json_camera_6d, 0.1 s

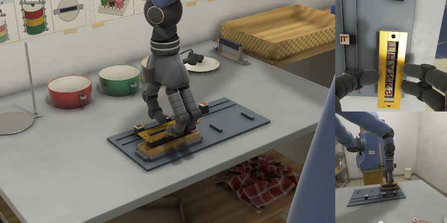R 4 35 1223, 5 90 44, 58 33 -74, 34, tips 0 -30 159, 15 27 160, -15 27 160. Camera 1465, -2 -89 -45
{"arm": {"position": [0.004, 0.035, 1.223], "rotation": [0.811, -0.292, 0.507, 0.583, 0.332, -0.741], "gripper": 0.034, "thumb": [0.000, -0.030, 0.159], "index": [0.015, 0.027, 0.160], "middle": [-0.015, 0.027, 0.160]}}

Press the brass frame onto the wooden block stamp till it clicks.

{"arm": {"position": [0.004, 0.038, 1.225], "rotation": [0.808, -0.291, 0.512, 0.587, 0.330, -0.739], "gripper": 0.019, "thumb": [0.000, -0.024, 0.156], "index": [0.015, 0.022, 0.158], "middle": [-0.015, 0.022, 0.158]}}
